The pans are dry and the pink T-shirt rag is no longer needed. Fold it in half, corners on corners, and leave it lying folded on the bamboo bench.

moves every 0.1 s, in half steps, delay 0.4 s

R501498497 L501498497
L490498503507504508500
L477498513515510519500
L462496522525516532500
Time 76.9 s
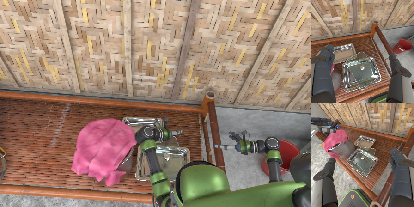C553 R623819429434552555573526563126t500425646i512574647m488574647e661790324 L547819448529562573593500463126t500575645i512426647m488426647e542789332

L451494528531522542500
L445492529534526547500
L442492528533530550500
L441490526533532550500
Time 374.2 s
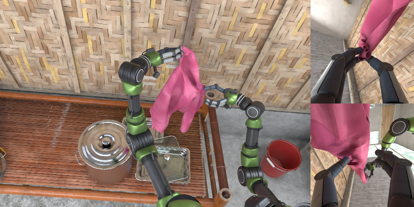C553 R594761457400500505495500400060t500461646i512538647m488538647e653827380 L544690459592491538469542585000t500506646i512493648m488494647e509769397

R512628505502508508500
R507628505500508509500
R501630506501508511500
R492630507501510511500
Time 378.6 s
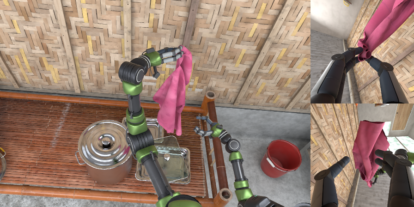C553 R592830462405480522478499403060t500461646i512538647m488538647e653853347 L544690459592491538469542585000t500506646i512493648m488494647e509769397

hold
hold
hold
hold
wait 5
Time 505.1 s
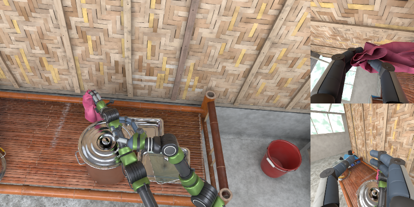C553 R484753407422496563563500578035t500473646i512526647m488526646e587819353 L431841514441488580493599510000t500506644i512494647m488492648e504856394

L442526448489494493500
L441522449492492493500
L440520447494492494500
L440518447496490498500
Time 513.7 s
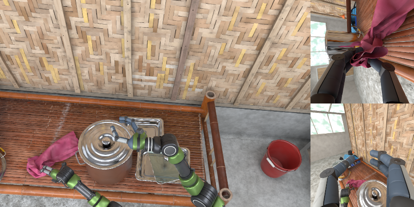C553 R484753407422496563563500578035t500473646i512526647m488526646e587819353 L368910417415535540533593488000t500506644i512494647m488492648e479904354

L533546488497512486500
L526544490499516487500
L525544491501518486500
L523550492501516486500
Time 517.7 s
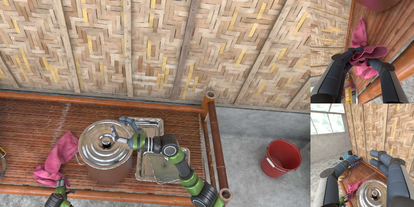C553 R484753407422496563563500578035t500473646i512526647m488526646e587819353 L395920407487539591521591464000t500506644i512494647m488492648e475912336

L474444510507482505500
L464418518512476509500
L461408525515474510500
L464404530517472509500
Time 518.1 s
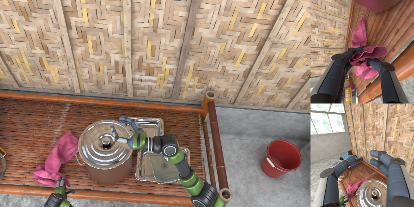C553 R484753407422496563563500578035t500473646i512526647m488526646e587819353 L395919408487538591521591465000t500506644i512494647m488492648e475911336

L467400535517472509500
L473402541514472508500
L476402546514474508500
L479402549513476511500
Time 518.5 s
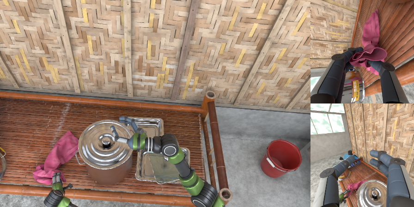C553 R484753407422496563563500578035t500473646i512526647m488526646e587819353 L387902412469529591521595477000t500506644i512494647m488492648e473908339

L481404552511478512500
L485406555512482514500
L487408558512482514500
L489410562512484514500
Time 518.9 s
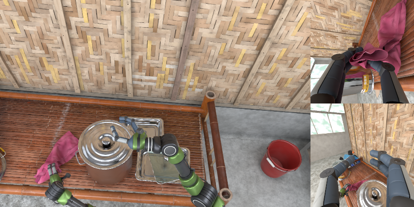C553 R484753407422496563563500578035t500473646i512526647m488526646e587819353 L382888419456521587519597486000t500506644i512494647m488492648e472902344

L494412566511482515500
L495414567511482515500
L497416571511480515500
L499418574511482512500
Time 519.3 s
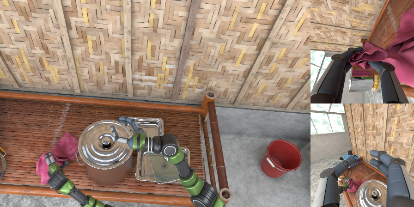C553 R484753407422496563563500578035t500473646i512526647m488526646e587819353 L379870431444510582511599495000t500506644i512494647m488492648e472895351

L502420577511486512500
L507420577509490511500
L514422577509494511500
L523424577508498509500
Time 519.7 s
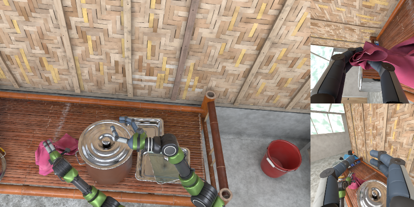C553 R484753407422496563563500578035t500473646i512526647m488526646e587819353 L378858442436502577505600501000t500506644i512494647m488492648e473887360

L532428576507500508500
L539432577505502509500
L546434577505502509500
L549440578508500509500
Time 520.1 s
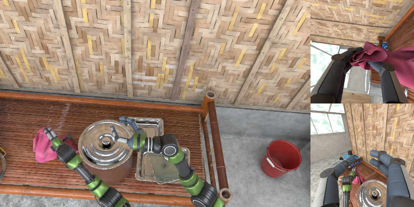C553 R484753407422496563563500578035t500473646i512526647m488526646e587819353 L379845456433494574498600507000t500506644i512494647m488492648e475875368

L552444579508500509500
L557450580508500509500
L563454579508500509500
L569462576507502508500
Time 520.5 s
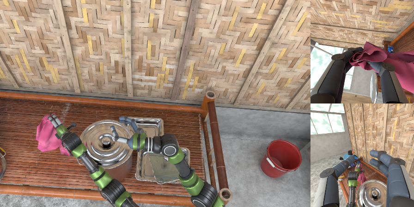C553 R484753407422496563563500578035t500473646i512526647m488526646e587819353 L387832471434487574493599511000t500506644i512494647m488492648e479864375

L573470576506502506500
L575482575503504505500
L579492574502504503500
L584496570501506502500
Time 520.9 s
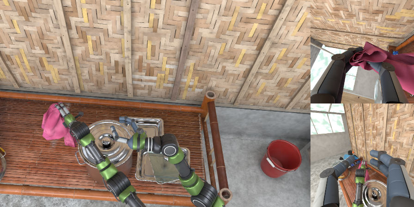C553 R484753407422496563563500578035t500473646i512526647m488526646e587819353 L397825486435481574488598515000t500506644i512494647m488492648e486856382

L587500568501508502500
L589500562501508502500
L590502561501508502500
L594504557501508502500
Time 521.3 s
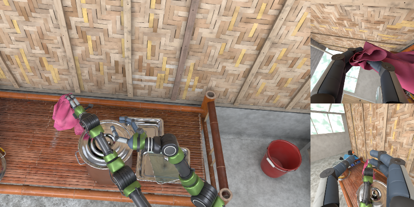C553 R484753407422496563563500578035t500473646i512526647m488526646e587819353 L410824499437479575486598516000t500506644i512494647m488492648e494849387

L595508554502508499500
L597514548500508500500
L595514545500508500500
L585514537501506502500
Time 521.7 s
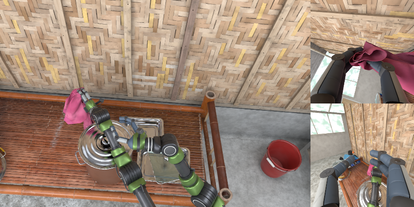C553 R484753407422496563563500578035t500473646i512526647m488526646e587819353 L426825511441478578486597518000t500506644i512494647m488492648e501846392

L569512528501504502500
L545508514
hold
hold
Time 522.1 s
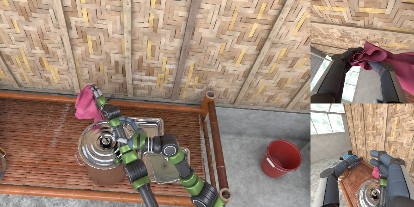C553 R485753407422496563563500578035t500473646i512526647m488526646e587819353 L441828519445478580487597518000t500506644i512494647m488492648e508850396

L502496496
hold
hold
hold
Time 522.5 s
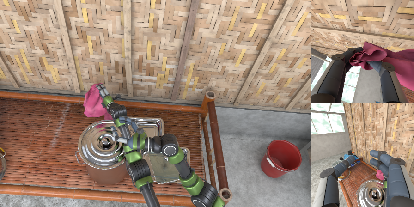C553 R484753407422496563563500578035t500473646i512526647m488526646e587819353 L445829521445478580487597518000t500506644i512494647m488492648e511853397

hold
hold
hold
hold
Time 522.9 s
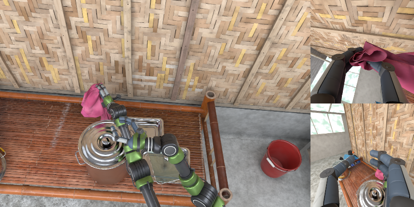C553 R484753407422496563563500578035t500473646i512526647m488526646e587819353 L445829521445477581487597518000t500506644i512494647m488492648e511852397

hold
hold
hold
hold
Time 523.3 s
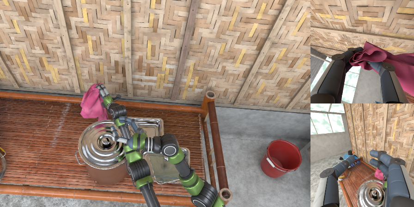C553 R484753407422496563563500578035t500473646i512526647m488526646e587819353 L445829521445477581487597518000t500506644i512494647m488492648e511852397

hold
hold
hold
hold
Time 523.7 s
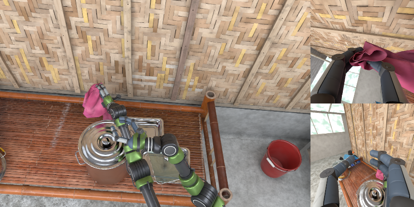C553 R484753407422496563563500578035t500473646i512526647m488526646e587819353 L445829521445477581487597518000t500506644i512494647m488492648e511852397

hold
hold
hold
hold
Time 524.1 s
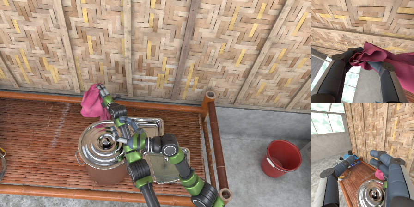C553 R484753407422496563563500578035t500473646i512526647m488526646e587819353 L445829521445477581487597518000t500506644i512494647m488492648e511852397

hold
hold
hold
hold
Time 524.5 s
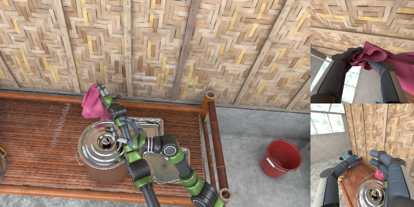C553 R484753407422496563563500578035t500473646i512526647m488526646e587819353 L445829521445477581487597518000t500506644i512494647m488492648e511852397

hold
hold
hold
hold
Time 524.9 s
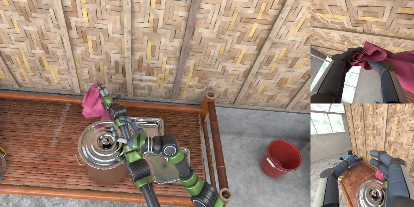C553 R484753407422496563563500578035t500473646i512526647m488526646e587819353 L445829521445477581487597518000t500506644i512494647m488492648e511852397

hold
hold
hold
hold
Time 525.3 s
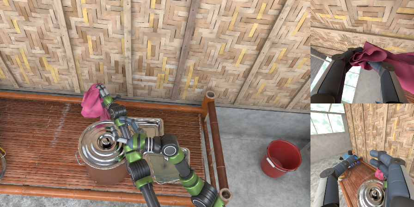C553 R484753407422496563563500578035t500473646i512526647m488526646e587819353 L445829521445477581487597518000t500506644i512494647m488492648e511852397

hold
hold
hold
hold
